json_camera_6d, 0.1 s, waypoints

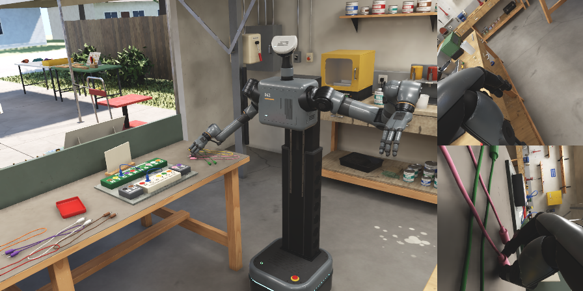R -170 60 2470, -66 71 25, -23 12 -97, 2, tips 16 33 124, 25 59 126, 6 44 75, -13 40 66. L 647 5 1451, 6 94 33, 67 -28 69, 96, tips 17 13 122, 29 -106 123, 6 -107 125, -18 -107 121. Base. Camera 879, -6 -94 -33
{"right": {"position": [-0.170, 0.060, 2.470], "rotation": [0.717, 0.692, -0.081, -0.228, 0.123, -0.966], "gripper": 0.002, "thumb": [0.016, 0.033, 0.124], "index": [0.025, 0.059, 0.126], "middle": [0.006, 0.044, 0.075], "ring": [-0.013, 0.040, 0.066]}, "left": {"position": [0.647, 0.005, 1.451], "rotation": [-0.742, -0.183, 0.645, 0.668, -0.282, 0.689], "gripper": 0.096, "thumb": [0.017, 0.013, 0.122], "index": [0.029, -0.106, 0.123], "middle": [0.006, -0.107, 0.125], "ring": [-0.018, -0.107, 0.121]}, "base": [0.000, 0.000, 0.000]}

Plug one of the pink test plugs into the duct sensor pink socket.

{"right": {"position": [-0.170, 0.066, 2.473], "rotation": [0.720, 0.688, -0.088, -0.243, 0.131, -0.961], "gripper": 0.000, "thumb": [0.018, 0.043, 0.120], "index": [0.024, 0.048, 0.121], "middle": [0.006, 0.044, 0.073], "ring": [-0.013, 0.040, 0.064]}, "left": {"position": [0.644, 0.003, 1.451], "rotation": [-0.742, -0.181, 0.645, 0.668, -0.282, 0.689], "gripper": 0.096, "thumb": [0.017, 0.013, 0.122], "index": [0.029, -0.106, 0.124], "middle": [0.006, -0.107, 0.125], "ring": [-0.018, -0.107, 0.121]}, "base": [0.000, 0.000, 0.000]}
